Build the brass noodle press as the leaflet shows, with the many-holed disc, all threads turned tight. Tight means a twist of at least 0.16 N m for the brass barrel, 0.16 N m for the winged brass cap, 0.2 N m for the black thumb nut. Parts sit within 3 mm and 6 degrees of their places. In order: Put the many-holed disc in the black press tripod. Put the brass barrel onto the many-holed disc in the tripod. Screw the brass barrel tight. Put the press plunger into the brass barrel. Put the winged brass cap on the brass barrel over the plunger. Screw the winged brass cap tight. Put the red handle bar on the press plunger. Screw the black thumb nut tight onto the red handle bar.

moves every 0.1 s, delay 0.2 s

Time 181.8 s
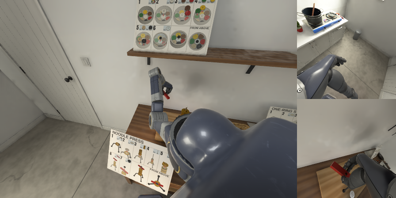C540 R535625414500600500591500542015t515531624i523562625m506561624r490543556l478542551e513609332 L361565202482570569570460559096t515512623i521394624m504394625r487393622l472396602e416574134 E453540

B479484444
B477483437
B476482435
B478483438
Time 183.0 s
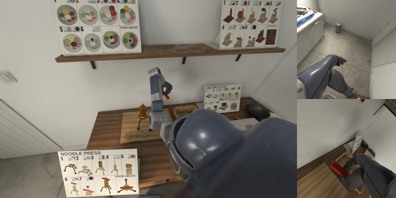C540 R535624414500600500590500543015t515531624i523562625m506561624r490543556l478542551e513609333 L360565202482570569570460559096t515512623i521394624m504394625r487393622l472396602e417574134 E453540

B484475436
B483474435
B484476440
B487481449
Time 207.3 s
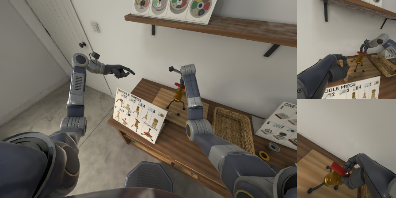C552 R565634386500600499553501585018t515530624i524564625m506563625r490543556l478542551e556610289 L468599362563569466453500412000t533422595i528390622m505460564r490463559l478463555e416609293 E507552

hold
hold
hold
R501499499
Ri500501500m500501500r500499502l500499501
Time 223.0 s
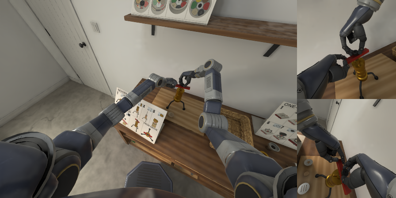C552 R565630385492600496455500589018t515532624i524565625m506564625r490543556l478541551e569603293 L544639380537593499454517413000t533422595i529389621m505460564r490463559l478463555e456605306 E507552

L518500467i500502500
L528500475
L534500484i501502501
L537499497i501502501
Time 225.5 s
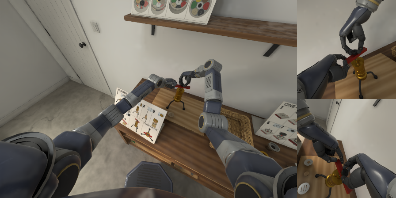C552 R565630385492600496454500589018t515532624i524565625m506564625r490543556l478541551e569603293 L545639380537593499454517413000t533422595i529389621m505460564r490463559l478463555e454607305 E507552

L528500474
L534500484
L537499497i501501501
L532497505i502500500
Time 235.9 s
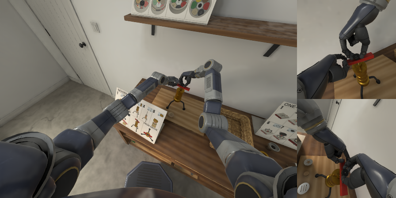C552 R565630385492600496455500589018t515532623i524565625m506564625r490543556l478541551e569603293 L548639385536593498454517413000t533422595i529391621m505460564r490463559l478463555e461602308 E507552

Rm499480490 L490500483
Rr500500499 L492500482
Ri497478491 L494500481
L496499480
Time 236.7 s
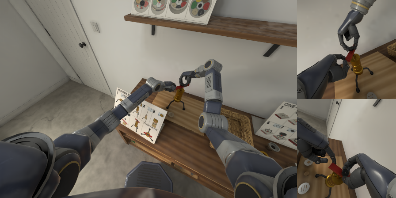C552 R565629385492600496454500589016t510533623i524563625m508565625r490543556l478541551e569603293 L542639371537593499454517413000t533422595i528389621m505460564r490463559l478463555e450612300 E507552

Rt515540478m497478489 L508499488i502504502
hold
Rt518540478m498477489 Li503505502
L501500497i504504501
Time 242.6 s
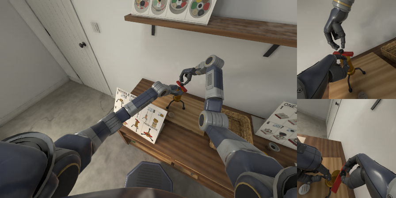C552 R565624385493600496455501589024t515528624i524566626m506566625r490541566l479539560e570601295 L551639363536593498454517413000t533422595i529390621m505460564r490463559l478463555e455613299 E507552

L519498508
L493493502
L465488497
R497499498 L454487508e470506500
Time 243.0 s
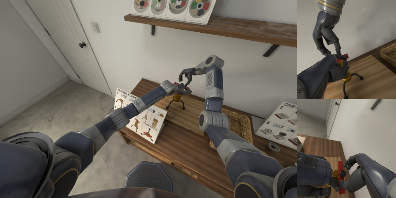C552 R565624385493600496455500589042t514519624i524575626m506575625r490541566l479539560e569601295 L561639365536593498453516413000t533422595i528391621m505460564r490463559l478463555e463608303 E507552

L459488526
L476493542
L494498549
L509501539
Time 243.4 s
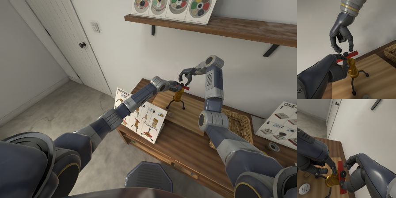C552 R565624385493600496455500589042t515518624i524575626m506575625r490541566l479539560e570601295 L546634371537593499454517413000t533422595i528390621m505460564r490463559l478463555e454610303 E507552

L516504523
L511510507
L501514497
L492511490
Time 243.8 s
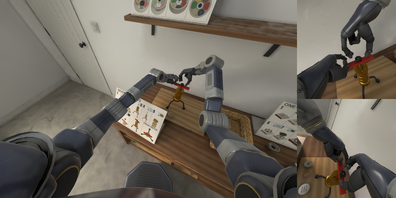C552 R564624385492600496455501589042t515518624i524575626m506575625r490541566l479539560e569601294 L547634386536593498453516413000t533422595i528390621m505460564r490463559l478463555e461599309 E507552

L487503486
L485500484
L487499484
L493499490
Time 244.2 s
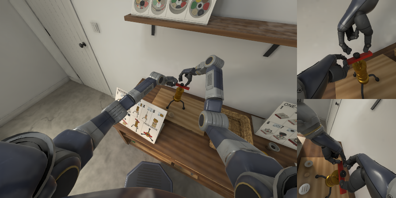C552 R564624385492600496455500589042t515518624i524575626m506575625r490541566l479539560e569601295 L547639386536593498454517413000t533422595i528390621m505460564r490463559l478463555e459603308 E507552

hold
hold
hold
L499499498
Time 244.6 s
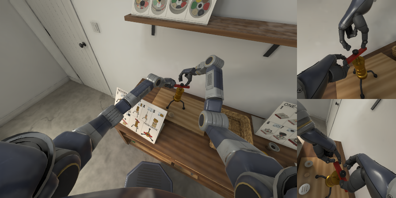C552 R564624385492600496455501589042t515518624i524575626m506575625r490541566l479539560e569601295 L543639381537593499454517413000t533422595i528390621m505460564r490463559l478463555e455607305 E507552

hold
hold
hold
R499502499t500504500i500498500m500499500
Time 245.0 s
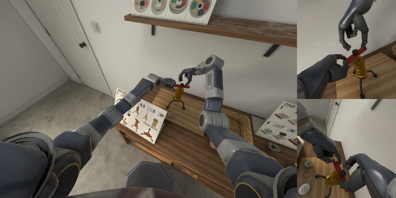C552 R564624385492600496455501589042t515518624i524575626m506575625r490541566l479539560e569601295 L543639381537593498454517413000t533422595i528390621m505460564r490463559l478463555e455607305 E507552

R499505500t501514498i499492499m500494499r500500498l500500498
R498509501t500505500i499497500m500498500r500499500l501500500
R498512502t501515497i499492498m500492498r500500498l500500498
R499511501t499494501i500502500m500501500r500500501l500500501
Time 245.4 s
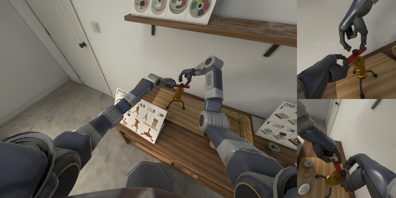C552 R564626385492600496455501589031t516526623i523571625m506572625r490540565l479539559e569601295 L543639381537593498454517413000t533422595i528390621m505460564r490463559l478463555e455607305 E507552

R499506500m500502501
R499503499t499490502i501505501
Rt500496501
hold
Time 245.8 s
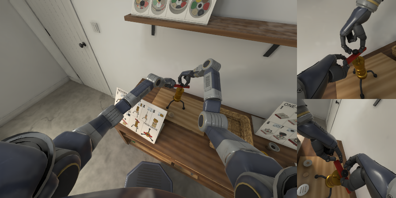C552 R564630386492600496455501589033t515523624i523571625m506572625r490540566l478539559e569602294 L543639381537593498454517413000t533422595i528390621m505460564r490463559l478463555e455607305 E507552

hold
Rt500510500i500492500m500491500
Rt500513500i500488500m500488500
Rt500513500i500488500m500487500
Rt501505499i499498500m500498499
Rt502521492i498493497m499492495r500500498l501500498
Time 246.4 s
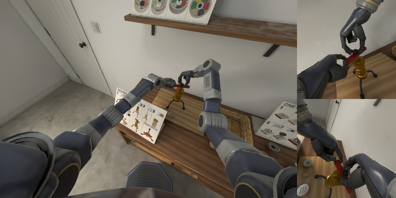C552 R564630386492600496455501589023t515528625i524566626m506566626r490540566l478539559e569602294 L543639381537593498454517413000t533422595i528390621m505460564r490463559l478463555e455607305 E507552

Rt504536483i497486494m499485491r500500497
Rt505540479i497481492m499481490l501500497
Ri497480492m499480490r500500497
Rt506540479i497478491m499478489r500500497l500500498
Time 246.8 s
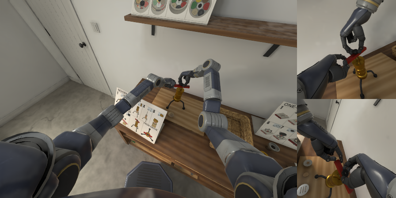C552 R564630386492600495455501589018t515531624i524564625m506564625r490540564l479539558e569602294 L543639381537593498454517413000t533422595i528389621m505460564r490463559l478463555e455607305 E507552

Rl500500498 Li501502501
Rm501479490r500500497l500500498
hold
Rm502483492r500501497l500501498
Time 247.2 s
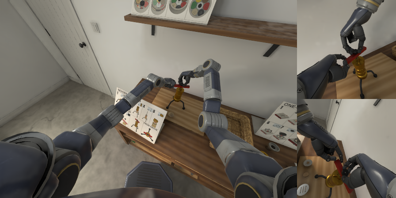C552 R564630386492600496455501589015t514533624i525563625m503561624r490540561l479539555e569602294 L543639381536593498454517413000t533422595i528389621m505460564r490463559l478463555e455607305 E507552

hold
R498498499t506536482i496480492m503484493r500501498l500501498
R498496499t506539479i495478491m503482491r500501498l500501498
hold
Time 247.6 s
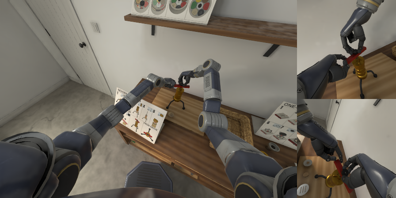C552 R564630386492600496455501589015t514533624i525563625m502561624r490541558l479540553e569602294 L543639381537593498454517413000t533422595i529390621m505460564r490463559l478463555e455607305 E507552

hold
Rt506539480m498483492r499501499l500501499
Li500499500
Rt505538481i498478491m497484492r499501500
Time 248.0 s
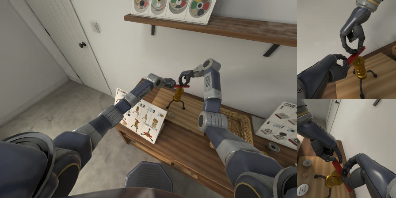C552 R564630386493600496455500589016t515532624i523564625m508562625r490542556l478541551e568602294 L543639381536593498454517413000t533422595i529391622m505460564r490463559l478463555e454607305 E507552

L497499497
L496498493
L495497490
L495498490e494502499
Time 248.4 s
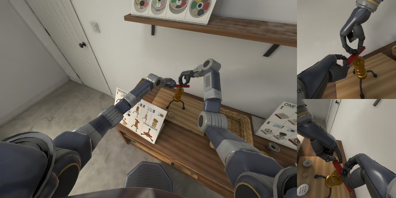C552 R564630386493600496455500589016t514532624i523564625m505561625r490542556l478542551e569602294 L542639380536593498454517413000t533422595i529390622m505460564r490463559l478463555e454607305 E507552

L497499492
hold
Rt510537481
Li499502500
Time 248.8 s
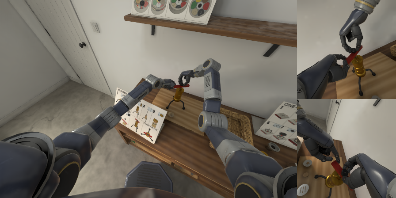C552 R564630386492600496455500589015t511533623i524564625m505562625r489543556l478542550e569602294 L541638377537593499454517413000t533422595i529388621m505460564r490463559l478463555e452609303 E507552

hold
hold
L498499494i500502500
Rt511537481 L497499490i501503501
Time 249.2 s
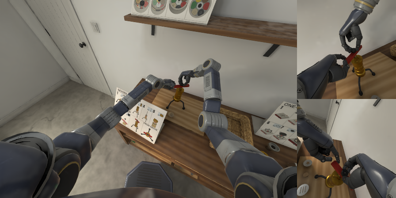C552 R564630386492600496455500589015t511532624i524564625m505562625r489543556l478542550e569602294 L541638377536593498454517413000t533422595i528389621m505460564r490463559l478463555e452609303 E507552

L497499492
Li501503501
hold
Rt514537481 Li502505502
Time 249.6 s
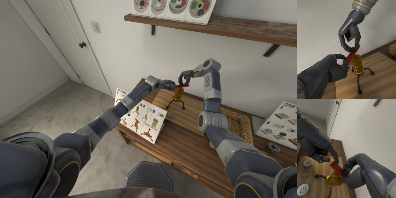C552 R564630386492600496454501589015t510533623i524563625m505562625r489543556l478542550e569602294 L541638375536593498454516413000t533422595i528387620m505460564r490463559l478463555e451610302 E507552

Li502504502
Li502505502
L499499497i501506502
L499499494i501507503
Rt515537481i496478491 L498499491i501507503
L498499492i501508503
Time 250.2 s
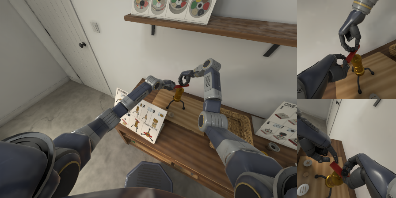C552 R564630386492600496454501589015t510533623i524563625m505562625r489543556l478542550e569602294 L541638375537593498454517413000t533422595i529388620m505460564r490463559l478463555e451610302 E507552

hold
R499498499
Rt515538480 Li501507502
Li501508502
hold
Rt516539480i496478490
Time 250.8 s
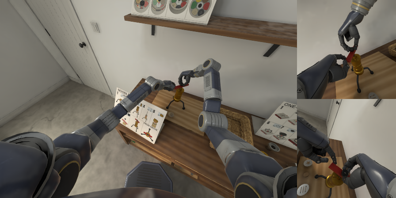C552 R564630386492600495454501589016t511532624i524563625m505562625r489543556l478542550e569602294 L540638373537593499454517413000t533422595i528389621m505460564r490463559l478463555e450611301 E507552

L500500495i502507502
L500500494
Li502507503
hold
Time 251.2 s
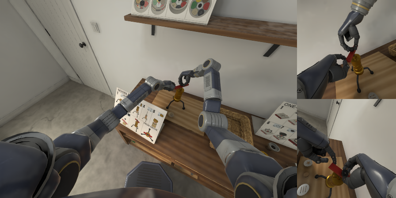C552 R564630386492600495454501589016t511532624i523563625m505562625r489543556l478542550e569602294 L540638373537593499454517413000t533422595i528390621m505460564r490463559l478463555e450612301 E507552

Rt517539479
hold
hold
R499499499t508522492i499489496m500491496 L500500503i502507502
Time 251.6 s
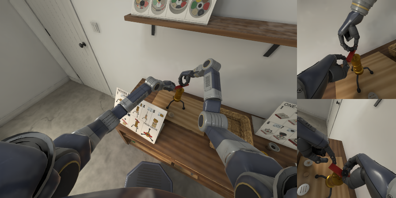C552 R564630386492600495454501589016t512531624i523563625m505562625r489543556l478542550e569602294 L540638373537593499455517412000t533422595i529389621m505460564r490463559l478463555e450612301 E507552

Rt496501500i501500500m500501500 L501500509
R499499499t496499499i500501500m500502500 L501500508i501506502
Rt497498499i499503500m500503500 L500499505
Rt499497499i499504500m500503500 L499499502500500500500i499497499
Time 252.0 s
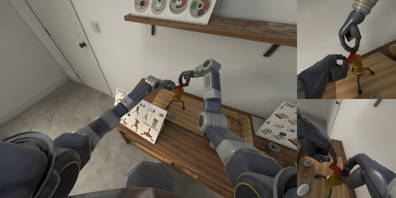C552 R564630386492600496454500589018t515530624i523563625m505562625r489543556l478542550e569602294 L541638375537593498454517413000t533422595i530394623m505460564r490463559l478463555e451610302 E507552

Rt501492500i500508500m500508500r500499502l500499501 L499499500i499494498
Rt502492500i501508500m501508500r500499504l501497503 Li499494498
Ri501504500m501505500l500498504
R500500499t502498500r500499506l501499506
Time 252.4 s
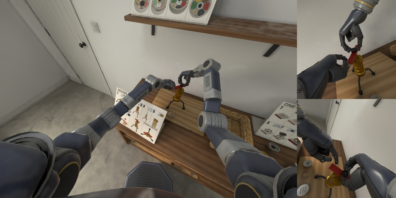C552 R564629386492600496455500589031t512524624i523570625m505569625r490542557l478541551e569602294 L541638377536593498454516413000t533422595i529392622m505460564r490463559l478463555e452609303 E507552

Rl501500505
Rt501496500i500505500m501505500r500499505
R499496499499500502500t501489500i500512500m501512500r500500502l500500502 L500500498
R500492499498500505500r500500502 L500501498
